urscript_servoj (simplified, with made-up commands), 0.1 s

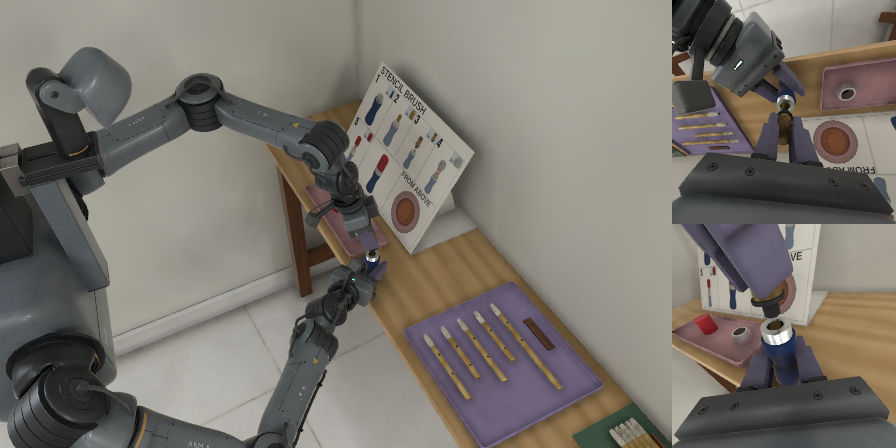R joints 42 16 -71 79 8 -21 -133, 643 99 37, 77 59 -26, 61 -79 0, 33. L joints 97 20 -97 77 -73 -5 132, 631 94 135, 29 -8 -95, 25 97 0, 19. Torso joints 315. Base. Camera 299 -761 1160, 20 66 -73, 94 -34 -6
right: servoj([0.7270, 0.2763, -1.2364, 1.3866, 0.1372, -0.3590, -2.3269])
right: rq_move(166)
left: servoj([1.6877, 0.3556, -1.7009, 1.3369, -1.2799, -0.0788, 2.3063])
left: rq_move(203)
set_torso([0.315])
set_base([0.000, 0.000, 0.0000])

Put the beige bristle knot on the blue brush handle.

right: servoj([0.7269, 0.2768, -1.2365, 1.3869, 0.1361, -0.3605, -2.3266])
right: rq_move(255)
left: servoj([1.6842, 0.3556, -1.7021, 1.3342, -1.2748, -0.0815, 2.3040])
left: rq_move(213)
set_base([0.000, 0.000, -0.0001])
